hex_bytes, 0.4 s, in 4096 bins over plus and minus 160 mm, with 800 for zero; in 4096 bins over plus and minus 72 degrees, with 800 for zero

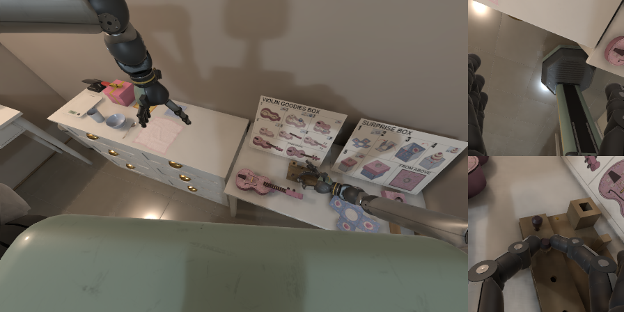R 351 762 324, -69 47 56, 57 -13 81, 8, tips 0 -14 144, 23 87 141, 0 11 146, -23 87 141. L -238 404 386, 0 100 0, 100 0 -6, 126, tips 0 76 145, 23 -74 147, 0 -74 147, -23 -74 147. Base. Camera 798, 0 86 51, 100 0 0

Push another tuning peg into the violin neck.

99A7E771C7EB7A972AFFF8008008008007C781C8008008008007BF81F8018047FF800800800000800800800800800800800800800800800800800800800
